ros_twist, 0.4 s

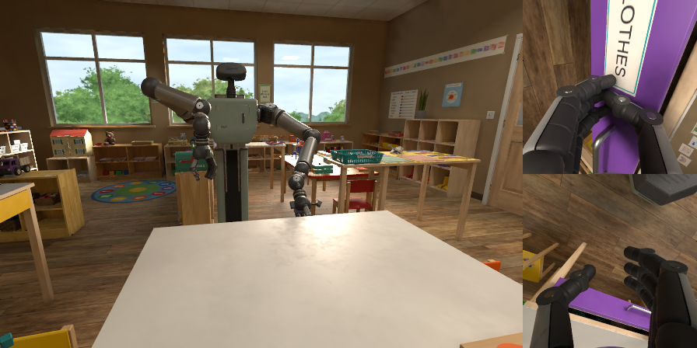R 515 -173 885, 0 -1 -100, -51 86 -1, 37, tips 0 -28 145, 23 27 147, 0 27 147, -23 27 147. L 765 255 700, 76 0 -65, 65 0 76, 0, tips 0 0 142, 23 -2 145, 0 -11 149, -23 -3 146. Base. Camera 1694 -117 1167, -96 18 -23, 18 98 0

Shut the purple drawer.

right_twist: {linear: {x: 0.000, y: 0.000, z: 0.000}, angular: {x: 0.00, y: 0.00, z: 0.00}}
right_gripper: {position: 0.038}
right_thumb: {thumb_x: 0.000, thumb_y: 0.000, thumb_z: 0.000}
right_index: {index_x: 0.000, index_y: 0.000, index_z: 0.000}
right_middle: {middle_x: 0.000, middle_y: 0.000, middle_z: 0.000}
right_ring: {ring_x: 0.000, ring_y: 0.000, ring_z: 0.000}
left_twist: {linear: {x: 0.025, y: 0.000, z: 0.000}, angular: {x: 0.00, y: 0.00, z: 0.00}}
left_gripper: {position: 0.000}
left_thumb: {thumb_x: 0.000, thumb_y: 0.000, thumb_z: 0.000}
left_index: {index_x: 0.000, index_y: 0.000, index_z: 0.000}
left_middle: {middle_x: 0.000, middle_y: 0.000, middle_z: 0.000}
left_ring: {ring_x: 0.000, ring_y: 0.000, ring_z: 0.000}
cmd_vel: {linear: {x: 0.000, y: 0.000}, angular: {z: 0.000}}
